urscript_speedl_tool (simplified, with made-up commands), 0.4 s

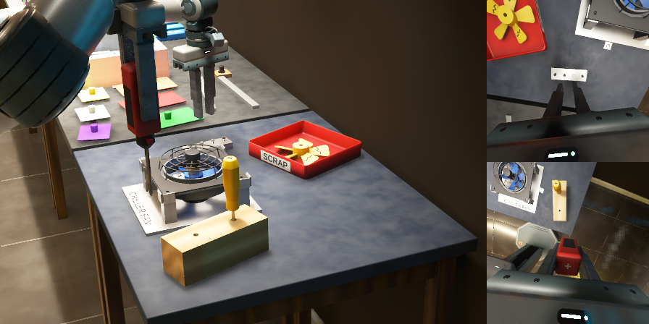R -167 420 1111, 0 100 0, 50 0 -86, 42. L -116 677 1751, 0 100 0, -77 0 -64, 23. Base. Camera 777, -1 42 91, 100 3 0

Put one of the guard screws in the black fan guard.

right: speedl(in_tool([0.000, 0.000, 0.000, 0.00, 0.00, 0.00]), a=5)
right: rq_move(193)
left: speedl(in_tool([0.016, -0.023, 0.023, 0.01, 0.00, -0.73]), a=5)
left: rq_move(209)
set_base([0.000, 0.000, 0.000])
